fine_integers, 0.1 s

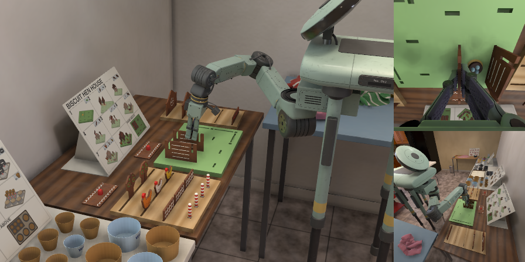R 608 55 84, 17 0 -98, -3 100 0, 6. Base. Camera 57 1610 926, 29 -85 -45, -95 -33 1
60808,5503,8400,-498,29655,-13,600,0,0,0

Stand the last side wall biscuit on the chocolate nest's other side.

60808,5509,8301,-494,29649,-16,1009,-5,-6,0
